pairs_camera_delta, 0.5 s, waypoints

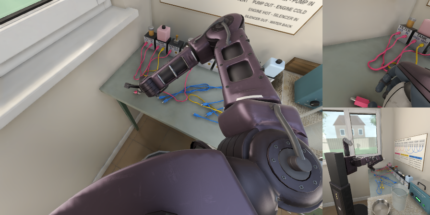R -116 -94 606, -41 41 82, 6 -88 46, 9, tips 15 24 90, 15 55 91, 6 36 63, -9 34 55, -18 32 50. Base. Head -19 62. Camera 522, 0 -47 -88

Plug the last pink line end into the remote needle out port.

position x=-13 y=+15 z=+32 rotation rx=-0.1 ry=+0.5 rz=+0.8 grip=+1 thumb thumb_x=+0 thumb_y=-1 thumb_z=+0 index index_x=+0 index_y=+1 index_z=+0 middle middle_x=+0 middle_y=+0 middle_z=+0 ring ring_x=+0 ring_y=+0 ring_z=+0 little little_x=+0 little_y=+0 little_z=+0 | base forward=+0 left=+0 turn_left=+0.0 | head pan=+0.1 tilt=+0.0
